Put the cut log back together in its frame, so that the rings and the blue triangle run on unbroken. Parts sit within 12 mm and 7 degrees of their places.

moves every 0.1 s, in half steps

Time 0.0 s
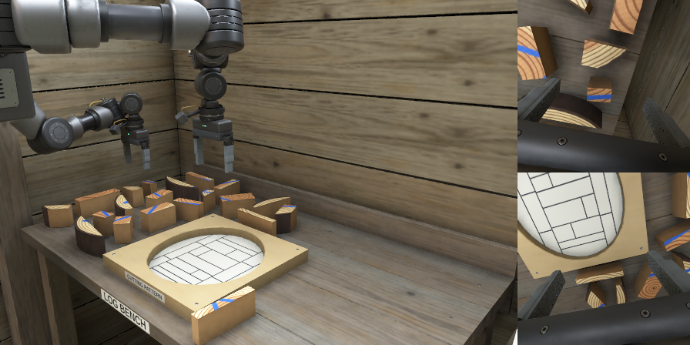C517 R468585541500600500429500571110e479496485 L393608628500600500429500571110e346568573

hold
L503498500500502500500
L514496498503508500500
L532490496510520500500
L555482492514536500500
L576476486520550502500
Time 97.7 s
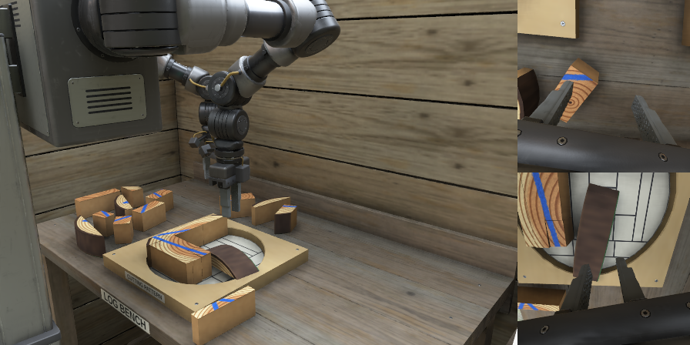C517 R481603504500600500548500588040e523495481 L463612595500600500439500579079e410513598

R508468496500508500500 L505500468500542500500
R516468493500518500500 L509500448500568500500
R530478488500532500500 L512502430500592500500
R540490486500544500500 L515502420500604500500e540488486
R546498481500550500500 L516502416500612500500e544482484
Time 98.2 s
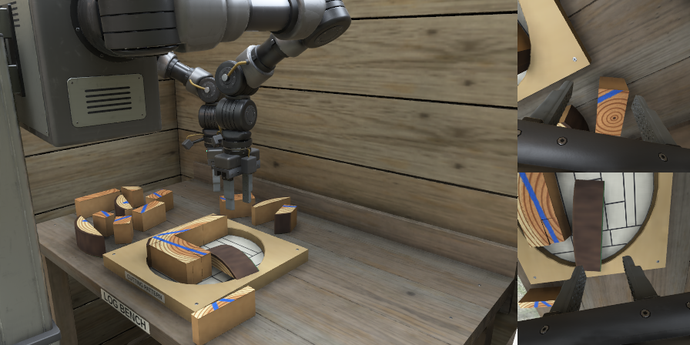C517 R487598502500600500566500575050e528491477 L465613582500600500498500600079e415512597

R549500480500552500500 L515502417500614500500
R549500480500552500500 L514504416500614500500
R548500482500554500500 L515502414500614500500
R546500481500554500500 L515502414499614502500e556488468
R546500481500552500500 L514502416500614500500e560486464
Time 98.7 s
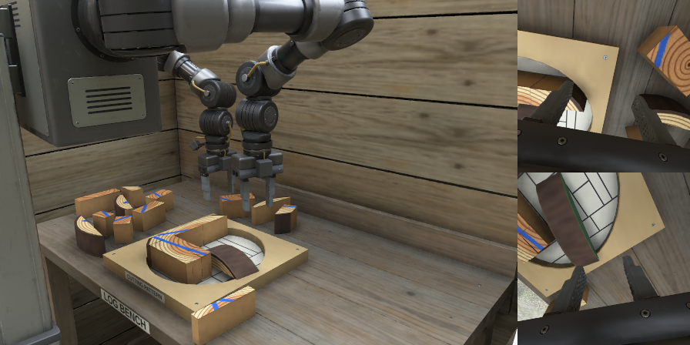C517 R498598498500600500592500540050e536492467 L469613562500600500579500561079e427509591

R548500482500552500500 L515502417500612500500
R549500480500552500500 L515504414500614500500
R548500482500552500500 L514502416499612502500
R548500482500554500500 L514502416500614500500e563488448
R548500482498554499500 L514502416500612500500e565484442
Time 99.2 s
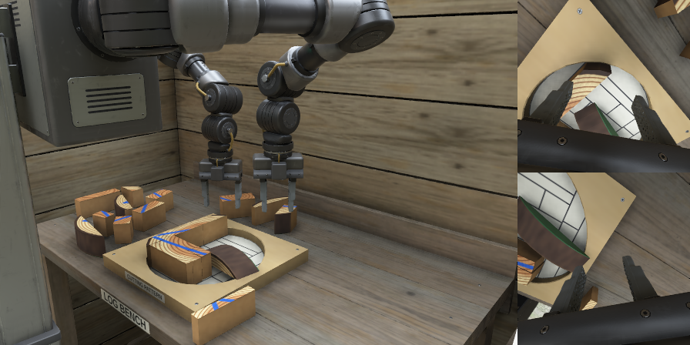C517 R510598493499600500600501497050e543493457 L473614542500600500596500472079e441507581

R548500482498552499500e519498464 L514502416500614500500e552506444
R548500482500552500500e520496462 L515502414500614500500
R548500482500552500500 L514504416500614500500
R548500482500554500500 L515504417500612500500
R546498481501552498500 L516502416500612500500e545504434
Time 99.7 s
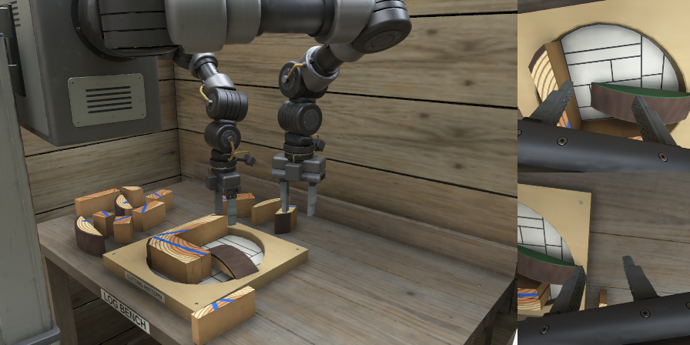C517 R521598489500600500589500455050e547493447 L476615522500600500535500406079e454507566

R546500481501552498500 L516502416500614500500e540510434
R546500481500552500500 L514502416500614500500e532524438
R544500484500548500500 L512502418500614500500e526526442
R537500486500542500500 L512502418499612502500e522528444
R525500492500528500500 L513502423500604500500e519528444
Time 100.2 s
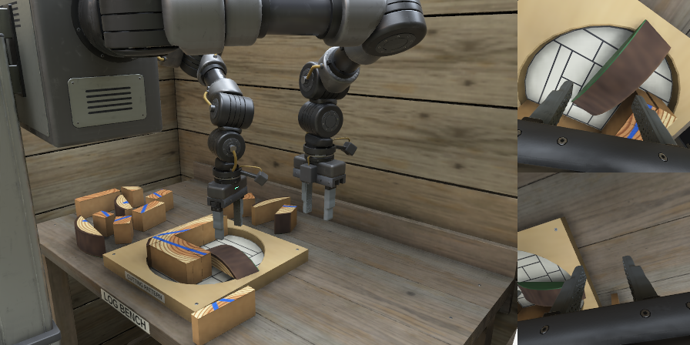C517 R532598485500600501566500424050e550494439 L480615502500600500446500416079e462511551

R514500496500516500500 L511502435500588500500e514528450
L506502454498562499500e507524469
R501500498498502499500 L503502474500536500500e501516486
L502500491500516500500e499510494
hold
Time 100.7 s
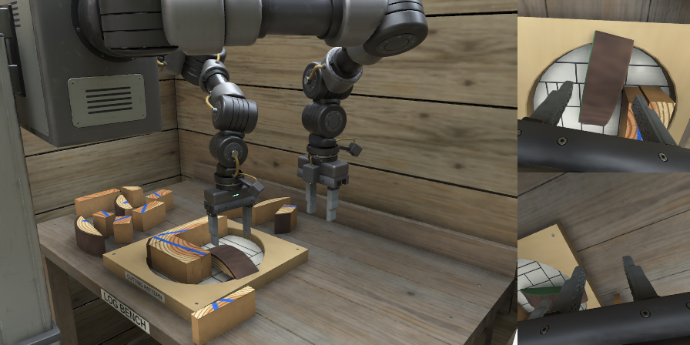C517 R533598485500600500562500422050e551494438 L481616494500600500419500442079e464516544

hold
hold
L498510499
L498522499
L498548499
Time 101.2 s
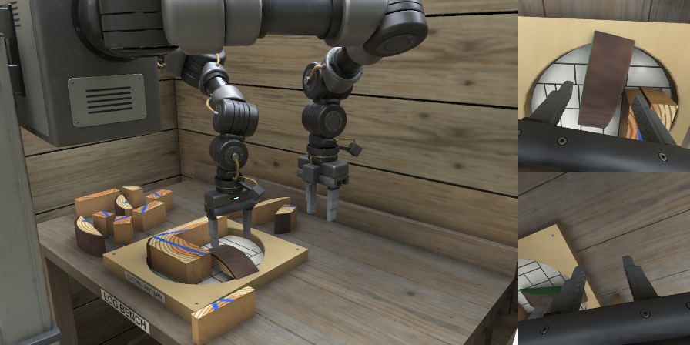C517 R533598485500600500562500422050e551494438 L481618494500600500419500442079e464518543

L500566500e479566494
L498568499
L497552500
L500528500
L500510500498500499476
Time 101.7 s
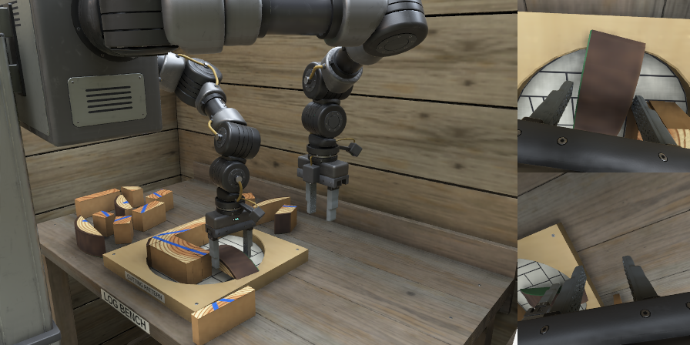C517 R533598485500600500562500422050e551494438 L481630494500600500419500442079e460529541

hold
hold
hold
L500498500
L500492500
L500478500
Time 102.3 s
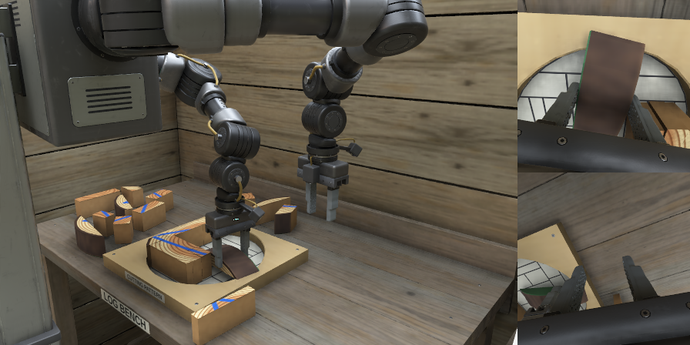C517 R533598485500600500562500422050e551494438 L481630494500600499419500442062e460529542

L500450500500500500490
L500422500
L500406500
R500498500 L500408500502498501500
R500490500 L502430504498492499500
